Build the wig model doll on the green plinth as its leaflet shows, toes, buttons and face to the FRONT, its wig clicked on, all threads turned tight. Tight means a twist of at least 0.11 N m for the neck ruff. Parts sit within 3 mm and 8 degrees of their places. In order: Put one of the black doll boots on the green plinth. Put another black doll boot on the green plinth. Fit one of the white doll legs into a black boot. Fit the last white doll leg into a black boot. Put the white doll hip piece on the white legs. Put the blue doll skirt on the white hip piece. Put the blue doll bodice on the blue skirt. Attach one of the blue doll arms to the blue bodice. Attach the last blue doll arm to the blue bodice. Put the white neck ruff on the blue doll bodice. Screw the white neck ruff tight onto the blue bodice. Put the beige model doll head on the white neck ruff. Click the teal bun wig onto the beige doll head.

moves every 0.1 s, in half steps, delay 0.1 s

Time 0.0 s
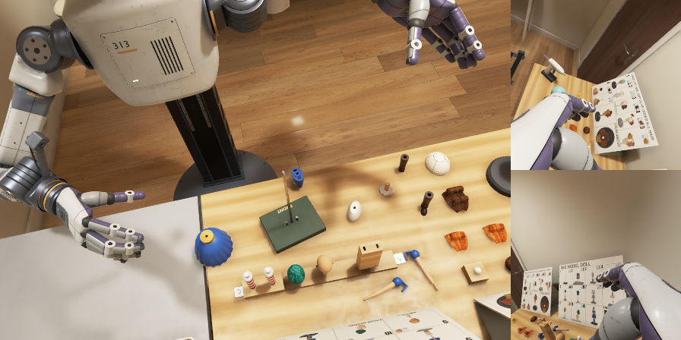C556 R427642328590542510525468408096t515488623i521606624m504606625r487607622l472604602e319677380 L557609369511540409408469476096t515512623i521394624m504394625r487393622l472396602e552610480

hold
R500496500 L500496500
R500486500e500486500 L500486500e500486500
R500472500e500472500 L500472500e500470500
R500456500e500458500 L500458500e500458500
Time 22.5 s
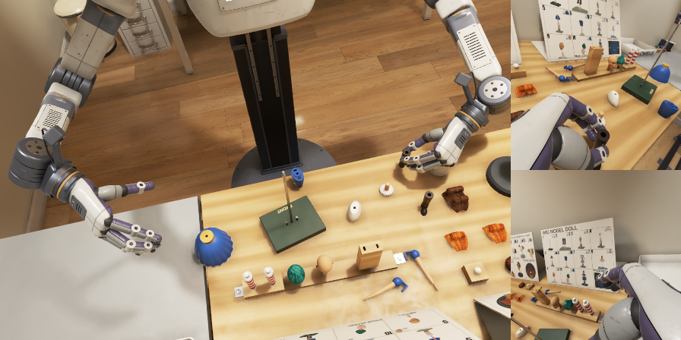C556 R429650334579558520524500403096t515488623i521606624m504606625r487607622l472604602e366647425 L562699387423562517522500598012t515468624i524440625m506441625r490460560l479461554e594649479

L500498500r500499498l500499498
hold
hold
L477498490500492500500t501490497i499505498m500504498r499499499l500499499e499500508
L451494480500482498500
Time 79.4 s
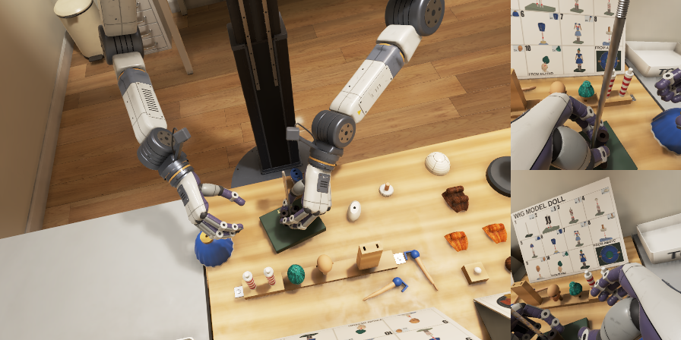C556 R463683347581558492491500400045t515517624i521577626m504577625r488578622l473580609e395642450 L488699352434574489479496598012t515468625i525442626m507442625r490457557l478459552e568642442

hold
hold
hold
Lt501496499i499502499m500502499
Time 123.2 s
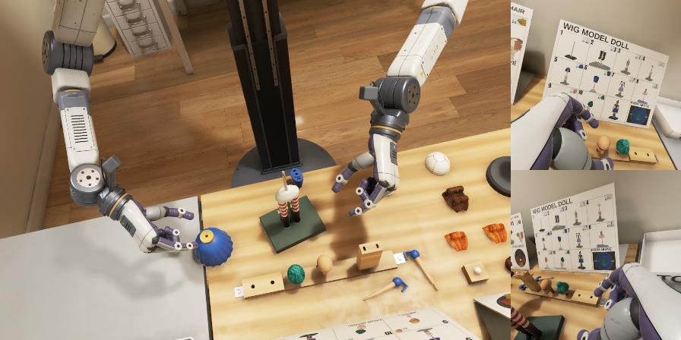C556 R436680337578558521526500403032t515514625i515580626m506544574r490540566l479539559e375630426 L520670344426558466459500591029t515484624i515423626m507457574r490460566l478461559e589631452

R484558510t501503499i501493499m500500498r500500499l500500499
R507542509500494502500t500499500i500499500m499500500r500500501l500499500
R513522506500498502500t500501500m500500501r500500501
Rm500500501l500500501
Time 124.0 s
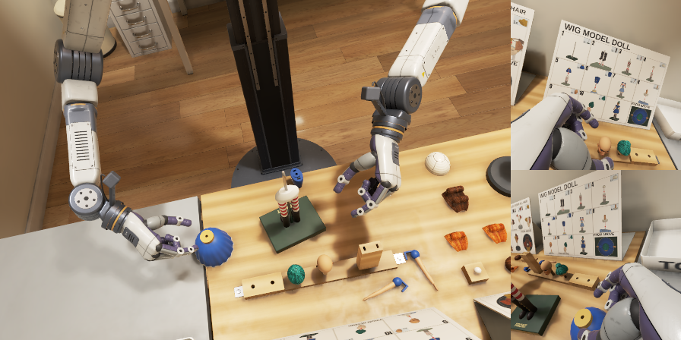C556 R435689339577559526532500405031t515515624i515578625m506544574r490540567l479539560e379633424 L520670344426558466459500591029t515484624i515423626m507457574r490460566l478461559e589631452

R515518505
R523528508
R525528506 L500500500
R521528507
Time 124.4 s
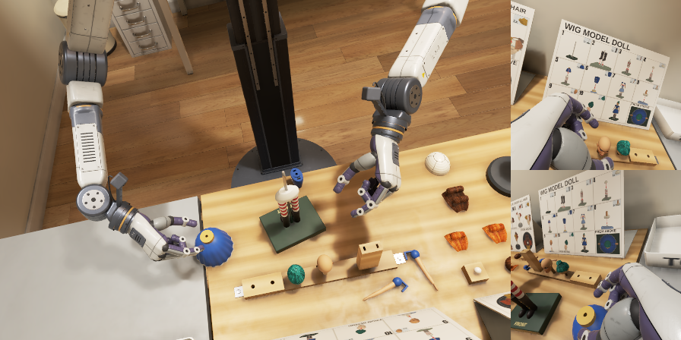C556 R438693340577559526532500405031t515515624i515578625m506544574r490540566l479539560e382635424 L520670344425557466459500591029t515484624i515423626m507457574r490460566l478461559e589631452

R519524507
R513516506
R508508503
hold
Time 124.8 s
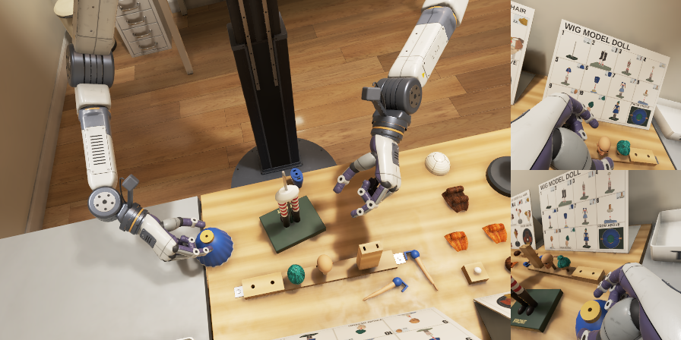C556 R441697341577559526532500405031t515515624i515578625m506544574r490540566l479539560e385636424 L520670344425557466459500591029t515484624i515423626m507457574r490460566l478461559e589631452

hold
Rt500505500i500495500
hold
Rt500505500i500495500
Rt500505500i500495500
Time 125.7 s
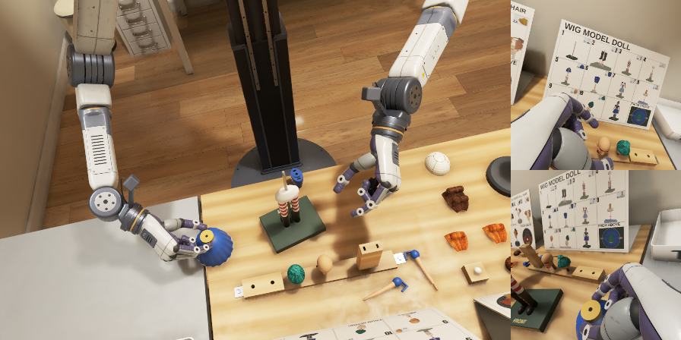C556 R441697341577559526532500405017t515524625i515568626m506543574r490540566l479539560e385636424 L520670344425557466459500591029t515484624i515423626m507457574r490460566l478461559e589631452

Rt500502499i500497499
Rt501506498i501493498m500500499r500500499l500500499
Rt501510497i502489497m500500497r500500497l500500497
Rt501512497i501488497l501500497
R500498500m500500497r500500497
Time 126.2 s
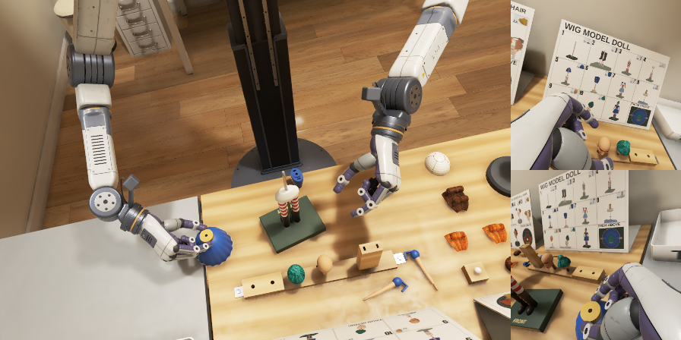C556 R441697341577559526532500405015t515525624i516566626m506544572r490540564l479539558e385636424 L520670344425557466459500591029t515484624i515423626m507457574r490460566l478461559e589631452

R500486500t501512498m500500497r500500497l501501497
R500474500m500500497
R500468500i502489497m500500497r500500497l500500498
R500470500t501512497m500500497r500500497l500500498
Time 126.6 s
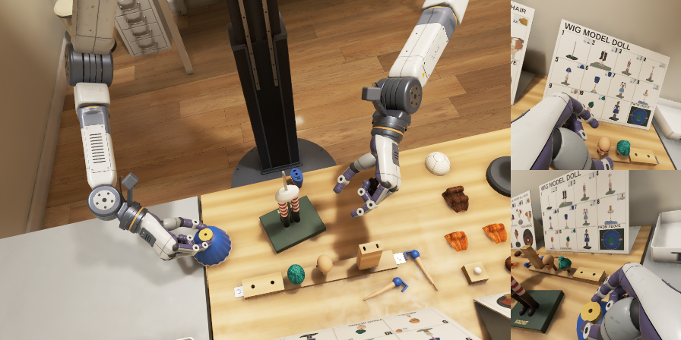C556 R441694341577559526532500405015t515525624i515566625m506544569r490540561l479540555e382635425 L520670344425557466459500591029t515484624i515423626m507457574r490460566l478461559e589631452

R500482500
R500492500m500500497r500501498l500501498
hold
hold
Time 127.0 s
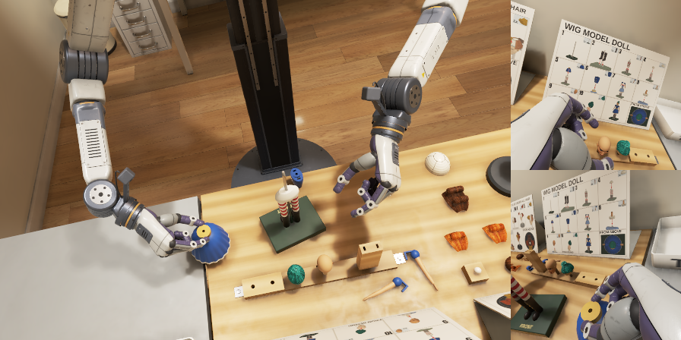C556 R441691341577559526532500405015t515525624i515566625m506544565r490541557l479541552e381634426 L520670344425557466459500591029t515484624i515423626m507457574r490460566l478461559e589631452

R514478502m500501498r499501499l500501499
R527456506500498498500
R545428509e469480505
R555414513500496498500r500502499
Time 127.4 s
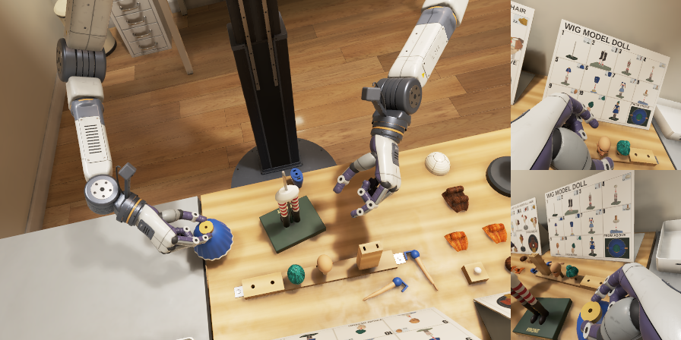C556 R446684342577558527533500406015t515525624i515566625m506545563r490541557l478542551e378633427 L520670344425557466459500591029t515484624i515423626m507457574r490460566l478461559e589632452

R563404514
R563402514500496498500
R563402514
R565400514501496496500
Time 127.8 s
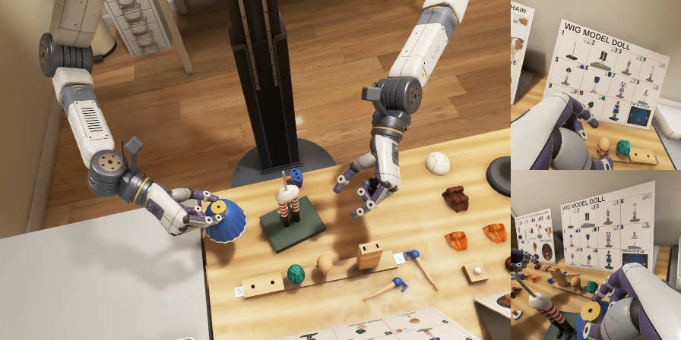C556 R458665345576558529535500406015t515525624i515566625m506545563r490543556l478542551e372628425 L520670344425557466459500591029t515484624i515423626m507457574r490460566l478461559e589632452

R565402514
R565400514501496496500
R563400514
R565402514500496498500
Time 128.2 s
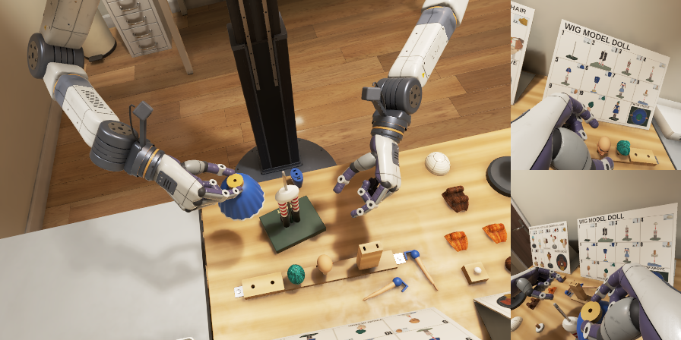C556 R470646348577556530537500407015t515525624i515566625m506545563r490543556l478542551e371625419 L520670344425557466459500591029t515484624i515423626m507457574r490460566l478461559e589632452

R568410515
R576424516500496498500
R576464516
R570504515501498496500
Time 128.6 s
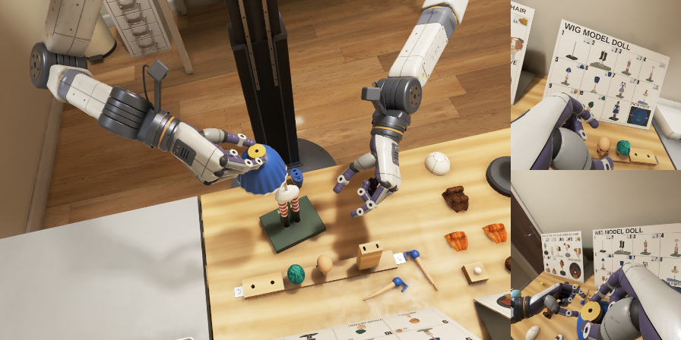C556 R484632351577556532539499408015t515525624i515566625m506545563r490543556l478542551e377627412 L520670344425557466458500591029t515484624i515423626m507457574r490460566l478461559e589632452

R545540511500498498500
R517556505
R500564502
R496564499
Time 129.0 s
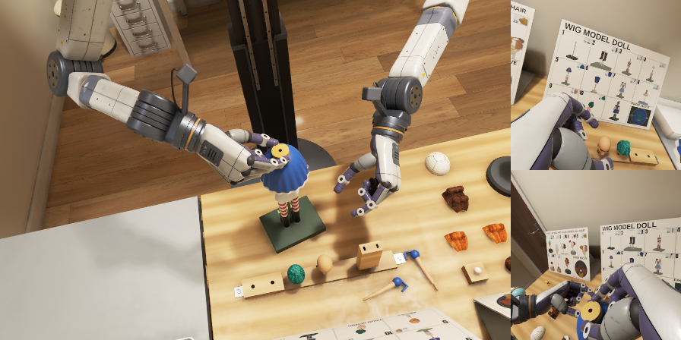C556 R489641353577555533540499408015t515525624i515566625m506545563r490543556l478542551e381631413 L520670344425557466459500591029t515484624i515423626m507457574r490460566l478461559e589632452

R500556500
R502544500
R502524500
R500510500
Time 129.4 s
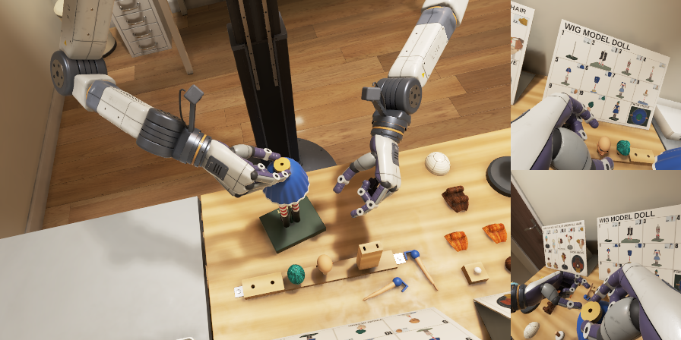C556 R489650353577555533540499408015t515525624i515566625m506545563r490543556l478542551e382633416 L520670344425557466459500591029t515484624i515423626m507457574r490460566l478461559e589632452

hold
R498500500
hold
R500502500
R500504500502502500500
R500510500
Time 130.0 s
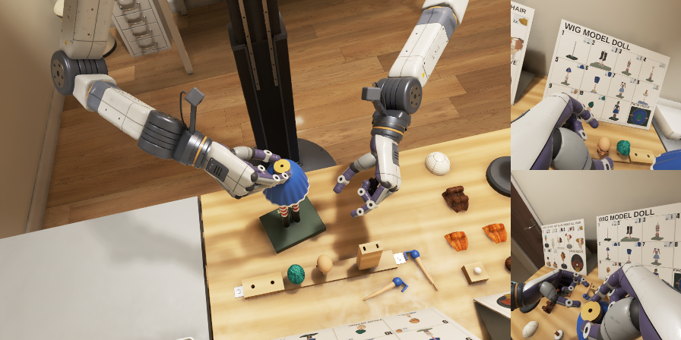C556 R489651353577555533539499408015t515525624i515566625m506545563r490543556l478542551e382633416 L520670344425557466459500591029t515484624i515423626m507457574r490460566l478461559e589632452

R500514500
R500518500
R500524500
R500532502
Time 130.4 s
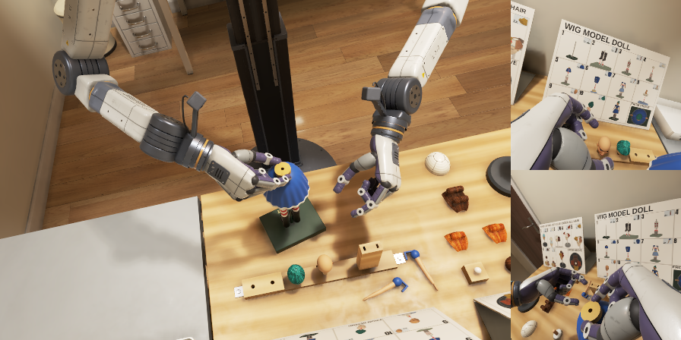C556 R489654353577555532539500408015t515525624i515566625m506545563r490543556l478542551e383633416 L520670344425557466459500591029t515484624i515423626m507457574r490460566l478461559e589632452

R500540500500500502500
R500546500
R500550500
R500548500
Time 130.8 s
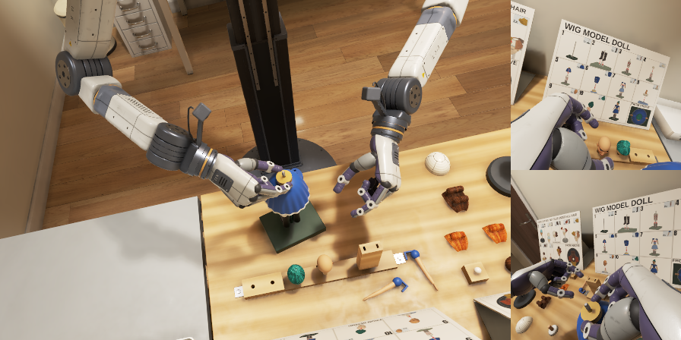C556 R489662353577556533539500408015t515525624i515566625m506545563r490543556l478542551e384635418 L520670344425557466459500591029t515484624i515423626m507457574r490460566l478461559e589632452

R500540500
R500532500
R498522500
R498514500
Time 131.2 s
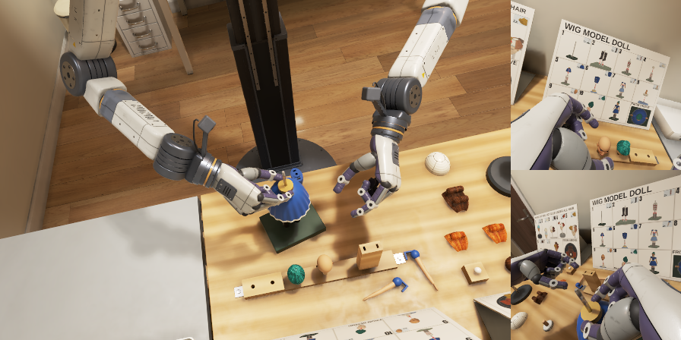C556 R489669353577555533539500408015t515525624i515566625m506545563r490543556l478542551e386636418 L520670344425557466459500591029t515484624i515423626m507457574r490460566l478461559e589632452

R500506500
hold
R500502500
hold
Rt501509498i501492498
Rt500503499i500497499
Rt500499500i500501500
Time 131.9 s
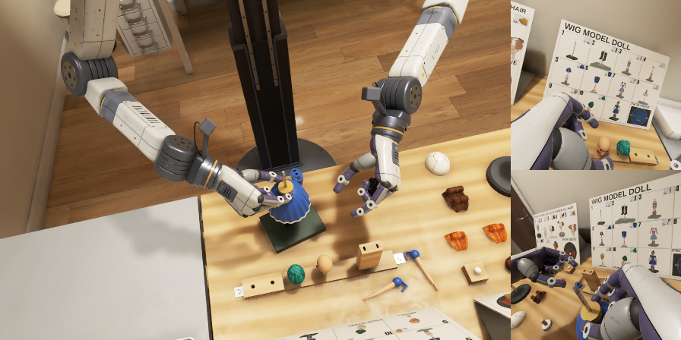C556 R489669353577556532539500408015t516525624i516566625m506545563r490543556l478542551e386636419 L520670344425557466459500591029t515484624i515423626m507457574r490460566l478461559e589632452

Rt500497500i500503500
Rt500495500i500505500
Rt500491500i500510500m500499505r500498504l500499501
Rt500494500i500508500m500498507r500499503l501498505
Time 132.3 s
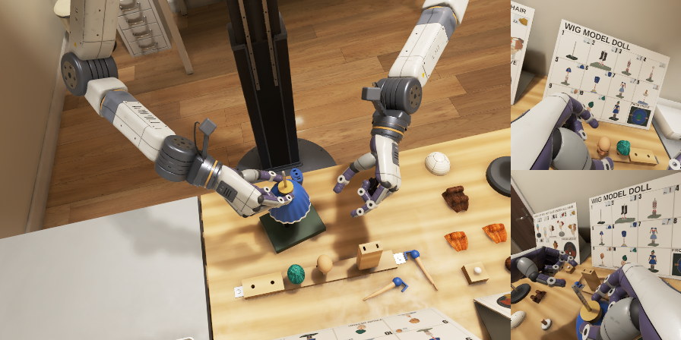C556 R489670353576556532539500408022t516521624i515571625m506545563r490543556l478542551e386636419 L520670344425557466459500591029t515484624i515423626m507457574r490460566l478461559e589632452

Rt500497500i500504500m500498507r500498507l500499504
Rm500500506r500500504l500499503
Rm500501504r500500504l500500502
R498498500m500501503r500500502
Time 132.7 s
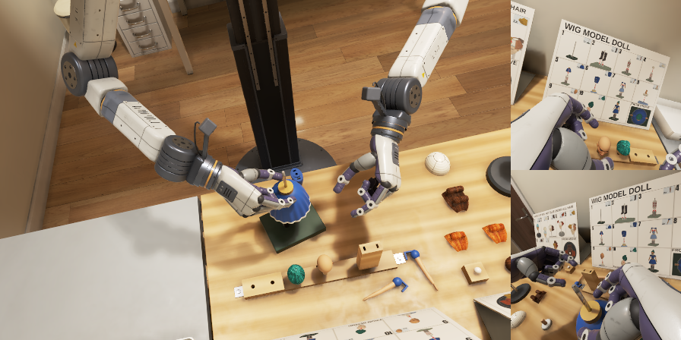C556 R489670353577556532539500408029t515516624i515577625m506543572r490541563l478540556e386636419 L520670344425557466459500591029t515484624i515423626m507457574r490460566l478461559e589632452

R487490494r500500502l500500502
R475482490r500500502
R466476484l500500502
R464474486r500499501l501500501
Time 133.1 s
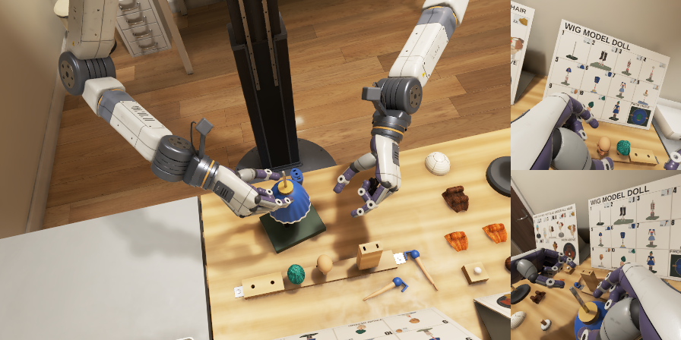C556 R486668351576556532539500408029t515516624i515577625m506544574r490541565l478540558e383634418 L520670344425557466459500591029t515484624i515423626m507457574r490460566l478461559e589632452

R468478487l501500501
R477484490
R488492496
hold
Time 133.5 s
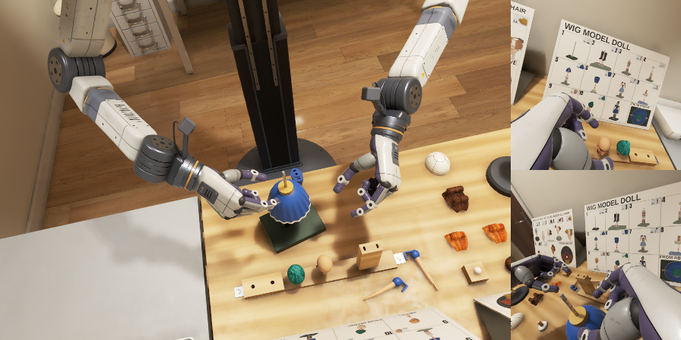C556 R481664349577556532539500408029t515516624i515577625m506544574r490540566l479540559e380632417 L520670344425557466459500591029t515484624i515423626m507457574r490460566l478461559e589632452

R500500500
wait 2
R478488497500504500500 L495508519500498498500t500506500i500493500
R454476495500510502500 L487520541500496498500
R428464493498518502500 L479532568500494498500
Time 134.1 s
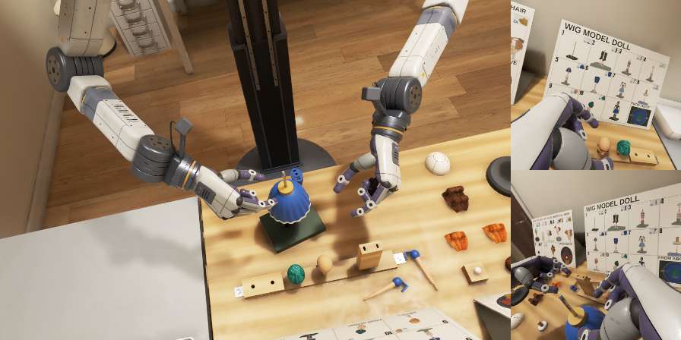C556 R478662348577556531537500407029t515516624i515577625m506544574r490540566l479540559e377630419 L520671346426558466458500591033t515486625i515420626m507457574r490460566l478461559e587633456

R420460493498520502500 L473540581500494500500
R430464493500516502500 L469544590500492498500t500501500
R452474494500512502500 L471548591500492498500e435516603
R476488496 L471548593500492498500e430510606
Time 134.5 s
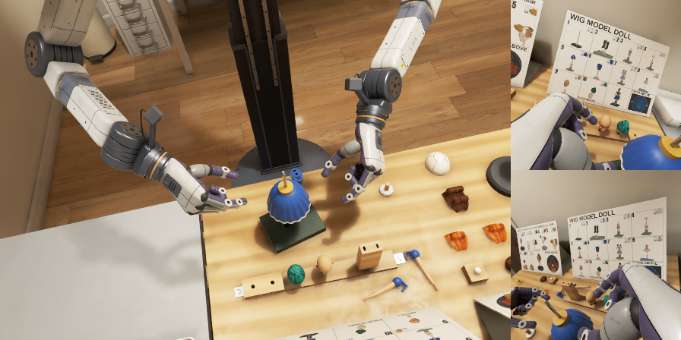C556 R465655347579557522527500404029t515516624i515577625m506544574r490540566l479540559e367623423 L515678361428559463454500589038t515490624i515417626m507457574r490460566l478461559e576638474

L473548593500492498500e424502605
L471548595502492498500
L469550592502492498500
L466552575500492498500
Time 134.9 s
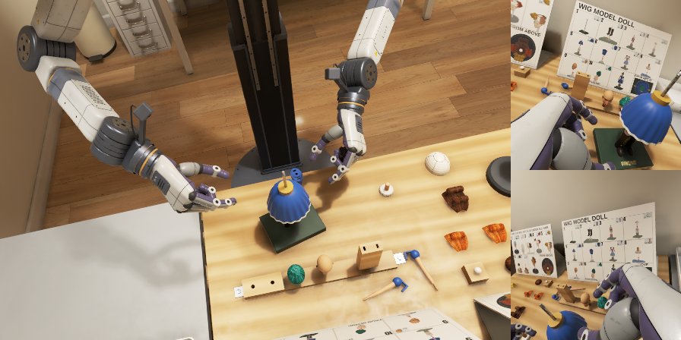C556 R463654346579557520525500403029t515516624i515577625m506544574r490540566l479540559e366622424 L510687378431560459449500586038t515490624i515417626m507457574r490460566l478461559e561637494

L464556557
L467550527500496500500
L475538504
L485522494
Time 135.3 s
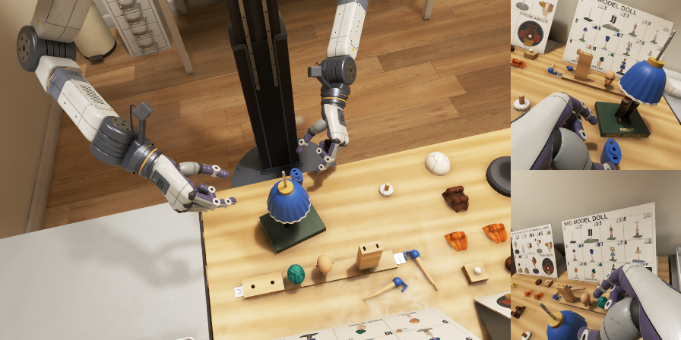C556 R463654347579557520525500403029t515516624i515577625m506544574r490540566l479540559e366622424 L503697388433560457446500584038t515490624i515417626m507457574r490460566l478461559e545637500

hold
hold
hold
hold
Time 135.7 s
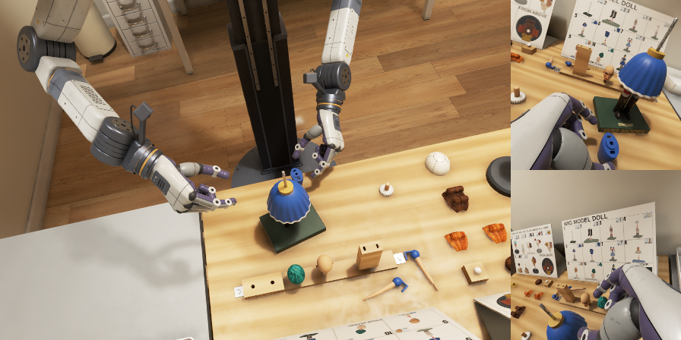C556 R463655346579557520525500403029t515516624i515577625m506544574r490540566l479540559e366622424 L502699387433560457446500584038t515490624i515417626m507457574r490460566l478461559e544637500

L491510492500502500500
L482522487500504500500
L476528484
L478526486
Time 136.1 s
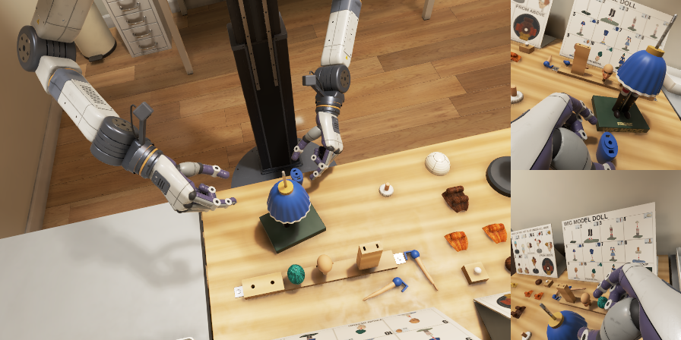C556 R463655346579557520525500403029t515516624i515577625m506544574r490540566l479540559e366622424 L500702386432560458448500585038t515490624i515417626m507457574r490460566l478461559e543639497

L482522489
R500500500 L487520492
L491512494
L496506497
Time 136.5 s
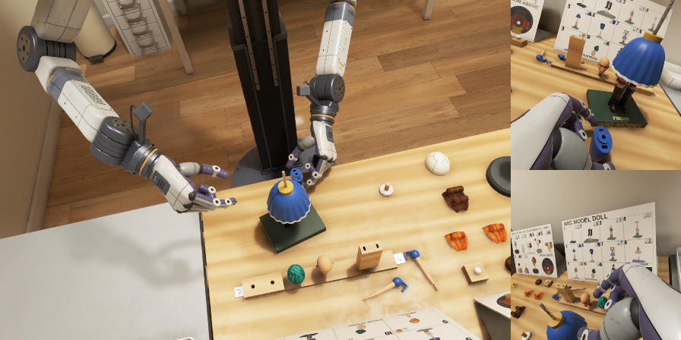C556 R463655346579557520525500403029t515516624i515577625m506544574r490540566l479540559e366622424 L497706384432560458448500585038t515490624i515417626m507457574r490460566l478461559e538640494

hold
hold
Lt500495500i500505500
hold
hold
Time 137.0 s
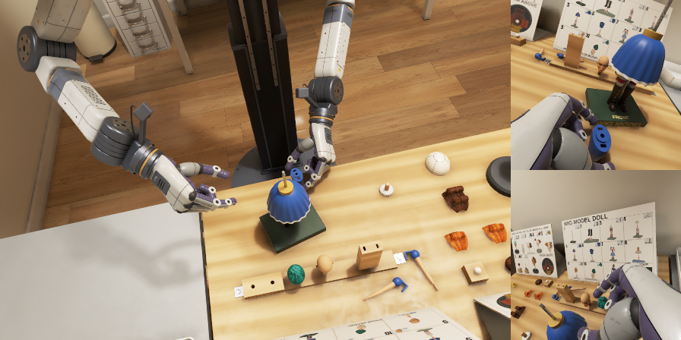C556 R463655346579557520525500403029t515516624i515577625m506544574r490540566l479540559e366622424 L496706383432560458448500585035t515488625i515419626m507457574r490460566l478461559e538640494

Lt500496500i500505500
Li500505500
Lt500497500i500505500
Lt500496500i500506500
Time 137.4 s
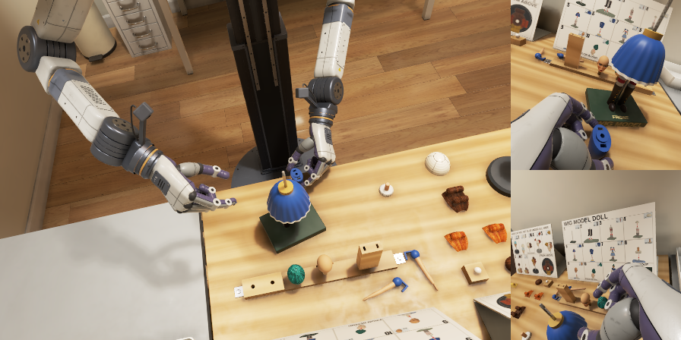C556 R463655346579557520525500403029t515516624i515577625m506544574r490540566l479540559e366622424 L496706383432560458448500585027t515483625i515425626m507457574r490460566l478461559e538640494

Lt500496500i500506500
Lt500500499i500501500
Lt500495499i500505499
Lt501491499i501509498m500500497r500500497l501500498
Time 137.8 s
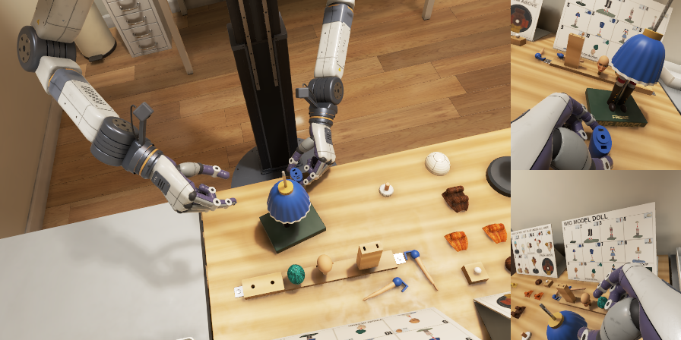C556 R463655346579557520525500403029t515516624i515577625m506544574r490540566l479540559e366622424 L496706383432560458448500585025t515482624i515428626m507457574r490460566l478461559e538640494

Lt501488498i501512497
L500498500m500500497r500500497l501500497
L500486500t501487498i501512497m500500497r500500497
L500474500m500500497l501500498
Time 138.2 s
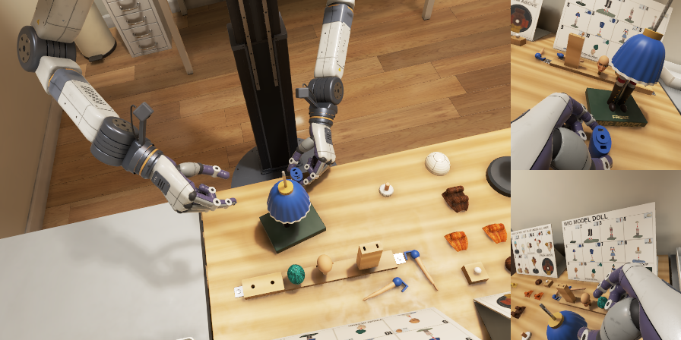C556 R463655346579557520525500403029t515516624i515577625m506544574r490540566l479540559e366622424 L496706383432560458448500585023t515481624i515429625m507457570r490460562l479461556e538640494

L500468500m500500497r500500497l500500498
L500470500
L500480500t501488498i502512498m500500497r500499497l500500498
hold
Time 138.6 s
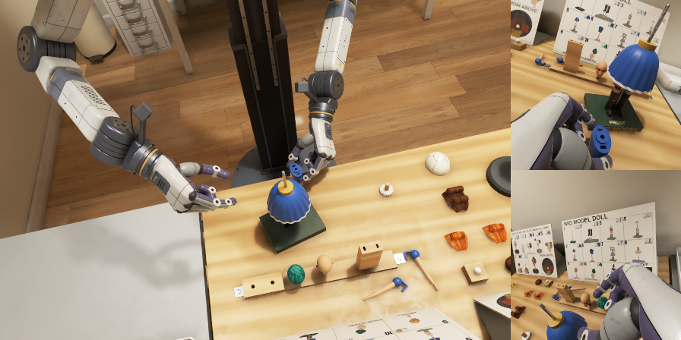C556 R463655346579557520525500403029t515516624i515577625m506544574r490540566l479540559e366622424 L496700383432560458448500585023t515481624i515429625m507457567r490460559l479460554e541639496

Lm500500497r500499498l500499498
hold
hold
L500476490500514500500m500499499r499499499l500499499
L499452482500528500500
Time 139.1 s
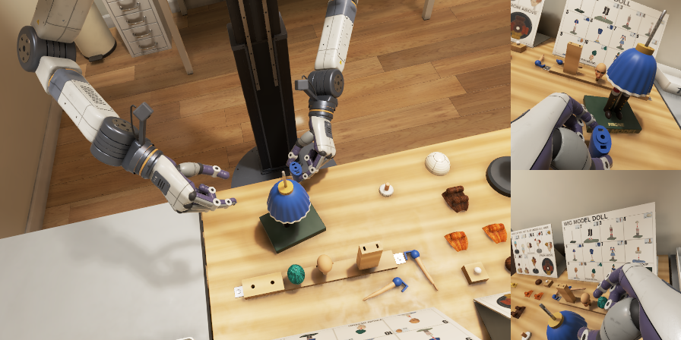C556 R463655346579557520525500403029t515516624i515577625m506544574r490540566l479540559e366622424 L496700383432560458448500585023t515481624i515429626m507457564r490459557l478459552e544640495

L502434474500540500500e683496406
L502430476500542500500t500489498i501511497m500499500r500498499e681480383
L500428476500544500500i501511498
L496428477502544500500
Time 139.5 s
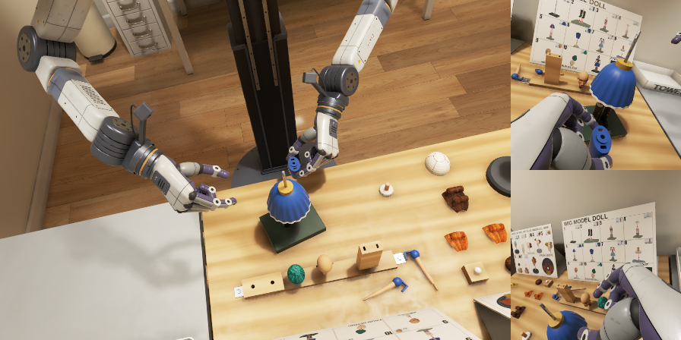C556 R463655346579557520525500403029t515516624i515577625m506544574r490540566l479540559e367622424 L496688380424560476471501596024t515481624i515429625m507455563r490457556l478459551e577637475

L496428475502544500500
L498426475500544500500t501489499
L500428476500542500500
L498432477500540500500
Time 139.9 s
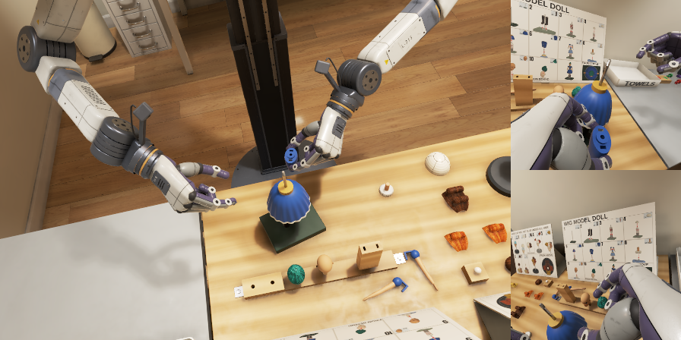C556 R463655346579557520525500403029t515516624i515577625m506544574r490540566l479540559e366622424 L495674376420560498498500600024t514481624i515429626m507455563r490457556l478459551e597624448

L498438477502538500500
L495440479502536500500
L497444479500532500500
L495446483500532502500
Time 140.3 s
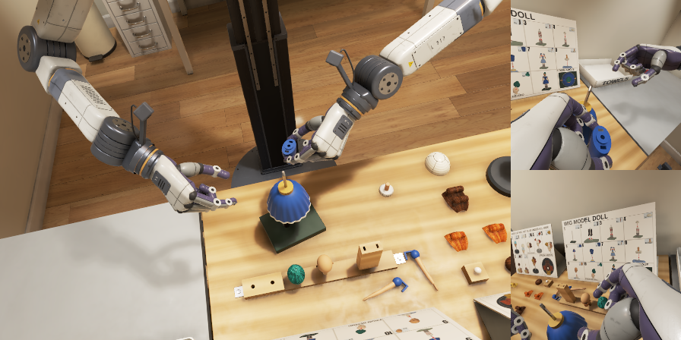C556 R463655346579557520525500403029t515516624i515577625m506544574r490540566l479540559e367622424 L494662373422560518522499598024t514480625i515429626m507455563r490457556l478459551e605605424

L495448483500532502500
L495448479500532500500
L494448473500534498500e450344381
L493444466500538498500
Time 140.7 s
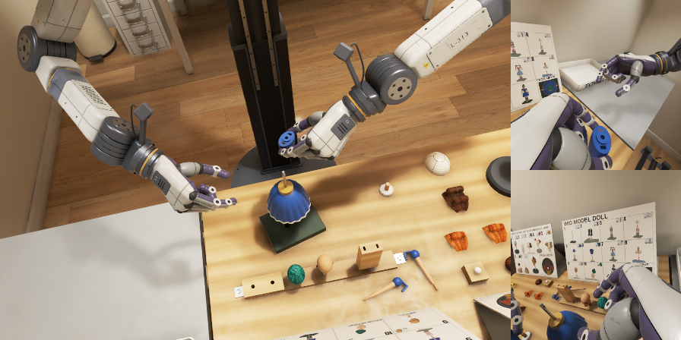C556 R463655346579557520525500403029t515516624i515577625m506544574r490540566l479540559e367622424 L494653370427560533541500591024t514481625i515429626m507455563r490457556l478459551e601578402

L491448456500542498500
L489456445500544500500e396392414
L484464435500544500500e403440434
L484476435502542498500e417480450
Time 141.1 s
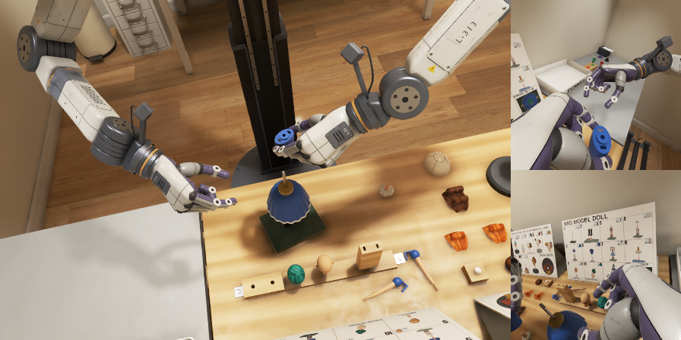C556 R463655346579557520525500403029t515516624i515577625m506544574r490540566l479540559e366622424 L492643362438560551564500577024t514480625i515429626m507455563r490457556l478459551e584558385

L487494445502534498500e437512464
L491516466500522498500t502489498e463536478
L496520485500510500500e484534489
hold
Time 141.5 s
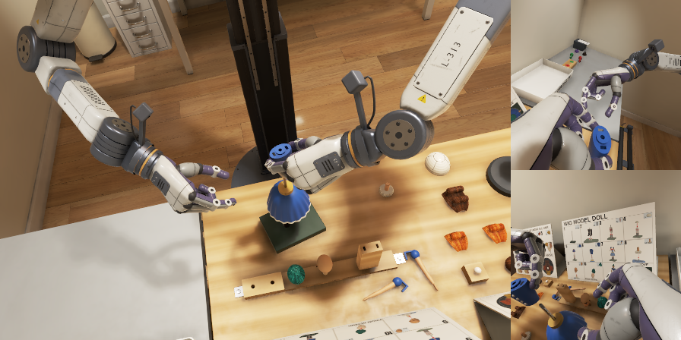C556 R463655346579557520525500403029t515516624i515577625m506544574r490540566l479540559e366622424 L491643353450560563578499563024t515480625i515429626m507455563r490457556l478459551e575561380

hold
hold
hold
L498504500498500502500
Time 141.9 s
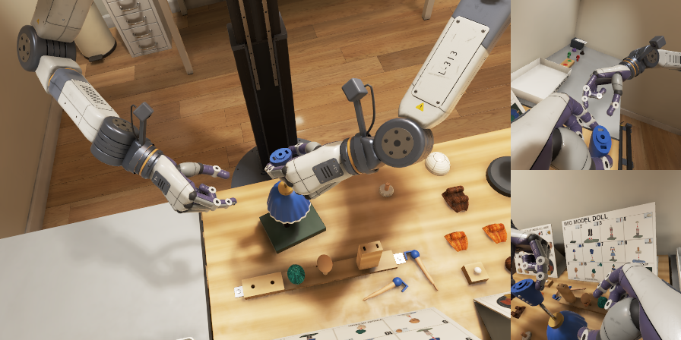C556 R463655346579557520525500403029t515516624i515577625m506544574r490540566l479540559e367622424 L491644353451560563578499562024t515480625i515429626m507455563r490457556l478459551e575562380

L500508500e508514503
L500514500498500502500e509522506
L500514500e509522506
L500516500e506524503
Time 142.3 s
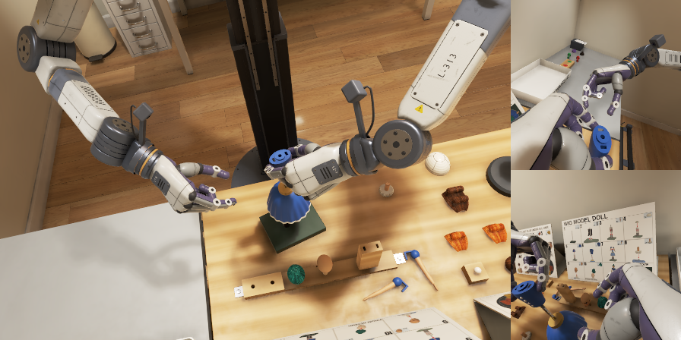C556 R463655346579557520525500403029t515516624i515577625m506544574r490540566l479540559e366623424 L491646353450561562578501562024t515480625i515429626m507455563r490457556l478459551e576565381

L500518500e504524503
L500530500e502536502
L500538500e501542504
L500544500e503554507
